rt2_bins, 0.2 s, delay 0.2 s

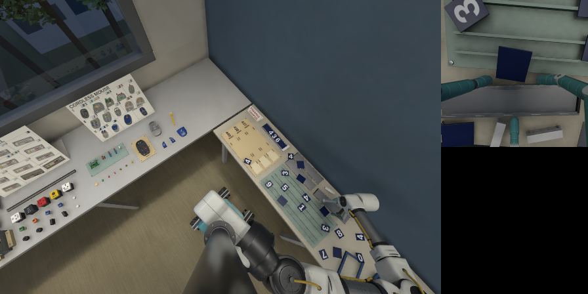R 515 -406 8, 0 -1 -100, 58 81 0, 80, tips 0 -46 200, 40 22 200, -41 24 200. Base. Camera 20 28 1144, 26 26 -93, 69 -72 -1

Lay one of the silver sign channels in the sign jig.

0 128 128 131 128 128 156 137 128 127 128 129 129 128 128 128 127 128 128 128
